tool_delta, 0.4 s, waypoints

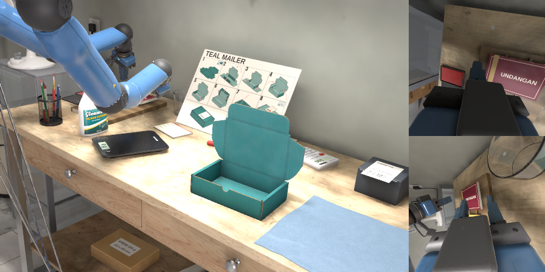R -162 493 1713, -14 55 82, 54 74 -40, 44. L -320 497 1893, -8 90 44, 75 34 -56, 0. Base. Camera 597, 2 37 93, 100 -5 0

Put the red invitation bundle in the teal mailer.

R497506504 L497503507500500500501 B500500500
